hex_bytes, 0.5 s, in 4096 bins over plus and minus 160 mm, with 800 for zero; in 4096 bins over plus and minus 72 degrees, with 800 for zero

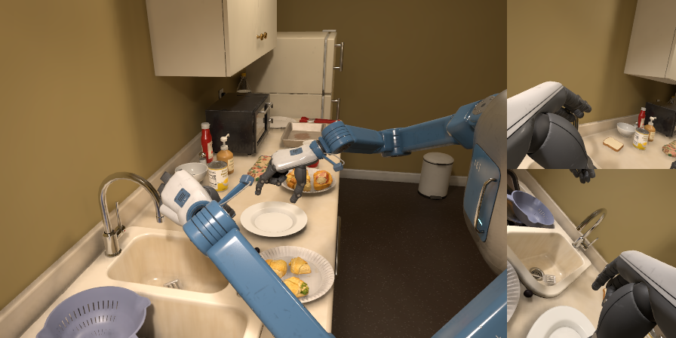R 62 594 1132, -30 94 13, -95 -30 -7, 69, tips 22 4 176, 21 129 178, 9 62 106, -14 57 94, -30 55 85. L -137 449 863, 15 55 82, 80 42 -43, 136, tips 21 15 175, 30 -148 177, 6 -149 178, -18 -150 173, -40 -147 146. Camera 759, -1 40 91, 100 3 0

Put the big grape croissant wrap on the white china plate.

AD380B87C77378C5EA7D8800800800800800800800800800800800800800800800800800801800800800000800800800800800800800800800800800800800800800
